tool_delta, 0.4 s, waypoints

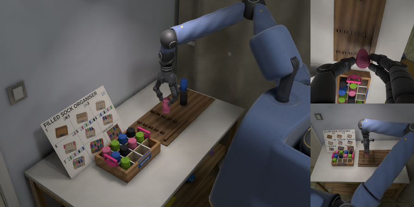R 59 971 1476, 1 100 0, 86 -1 -51, 36, tips 0 -30 177, 15 29 178, -15 28 178. Base. Camera 1960, 0 56 83, 100 0 0

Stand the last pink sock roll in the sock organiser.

R344504499500500461485t500503499i500497499m500498500 B500500500
